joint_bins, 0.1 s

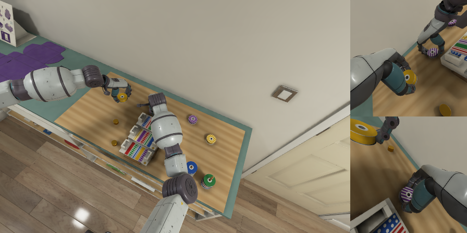R joints 73 8 -53 69 36 -65 15, 869 111 38, 0 -1 -100, 87 50 0, 57, tips 21 18 153, 30 95 155, 6 95 154. L joints 89 56 -76 97 63 -54 27, 796 286 131, 0 0 -100, -95 30 0, 51, tips 21 -23 153, 30 -94 154, 6 -95 155. Torso joints 509. Base. Camera 280 -222 944, 55 16 -82, 42 -90 10

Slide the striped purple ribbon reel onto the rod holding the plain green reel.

128 128 128 127 128 128 128 112 128 128 128 128 127 128 128 127 128 128 128 128 128 128 128 128 78 128 129 128 128 127 129 128 128 128 128 128 128 128
